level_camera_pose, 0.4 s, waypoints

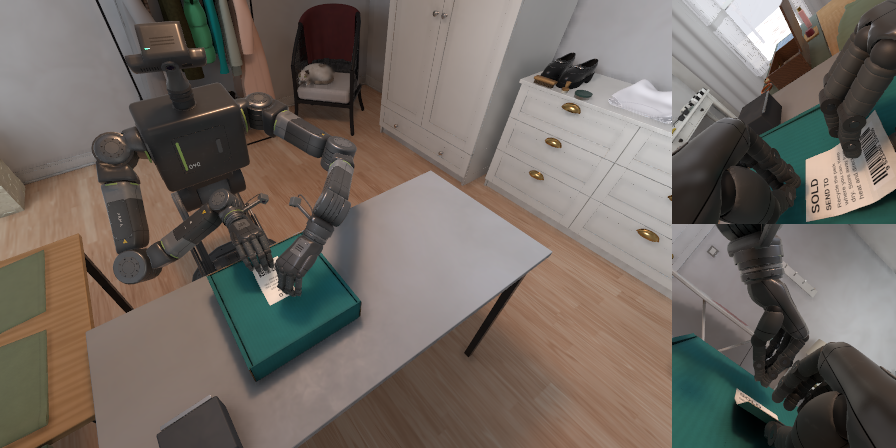R -191 668 520, 39 70 -59, 41 -71 -57, 18, tips 14 29 124, 21 62 126, 4 62 125, -12 62 122, -27 64 110. L -128 668 454, -17 97 -20, 63 26 73, 0, tips 13 -43 122, 22 -51 126, 4 -51 125, -13 -51 122, -28 -52 110. Base. Camera 782, -1 71 71, 100 1 0
R452667380539570441541429443018t500500500i500500500m500500500r500500500l500500500 L468667363483597480563526573000t500500500i500500500m500500500r500500500l500500500 B500500500

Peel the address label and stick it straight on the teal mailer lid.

R452668380539570441541429443018t501500500 L464671365483597480563526573000t501500500i500502499m500501499
